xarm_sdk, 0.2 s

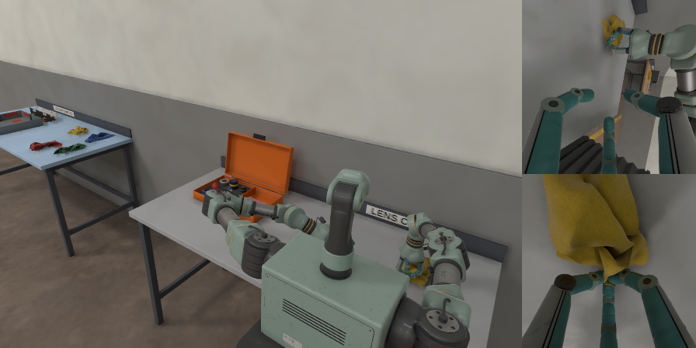R 655 -41 23, 4 1 -100, -93 -36 -4, 2, tips 0 -12 144, 8 3 142, -7 3 142. L 471 148 159, 35 -79 -50, 61 -21 77, 50, tips 0 33 146, 29 -16 147, -29 -16 147. Base. Camera -548 -226 966, 72 54 -43, 60 -80 1
right.set_servo_cartesian([654.9, -41.3, 23.3, -177.4, -0.2, -69.2])
right.set_gripper_position(14)
right.move_thumb(0.0, -11.7, 143.9)
right.move_index(7.9, 3.2, 142.5)
right.move_middle(-6.6, 3.1, 142.4)
left.set_servo_cartesian([471.1, 148.1, 159.1, 123.1, 23.9, 39.0])
left.set_gripper_position(300)
left.move_thumb(0.0, 33.2, 146.4)
left.move_index(28.6, -16.4, 146.7)
left.move_middle(-28.8, -16.3, 147.0)
base.move(0.0, 0.0, 0.0)

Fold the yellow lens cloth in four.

right.set_servo_cartesian([652.0, -41.8, 42.7, -176.4, -0.3, -69.2])
right.set_gripper_position(3)
right.move_thumb(0.0, -0.9, 138.8)
right.move_index(-5.1, -2.8, 134.9)
right.move_middle(6.4, -3.9, 134.4)
left.set_servo_cartesian([470.7, 148.2, 159.3, 123.1, 23.9, 39.0])
left.set_gripper_position(301)
left.move_index(29.0, -16.7, 146.8)
left.move_middle(-28.9, -16.3, 146.9)
base.move(0.0, -0.1, 0.0)
